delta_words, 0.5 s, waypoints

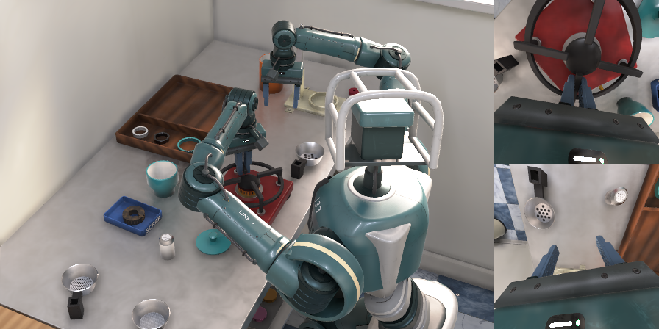R 94 1051 1599, 0 100 -2, -99 0 12, 71. L -12 1108 1371, 1 100 -1, -94 0 -35, 10. Base. Camera 1202, 0 62 78, 100 0 0

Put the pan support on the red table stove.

R right 0 L near 1 open 11 B500500500
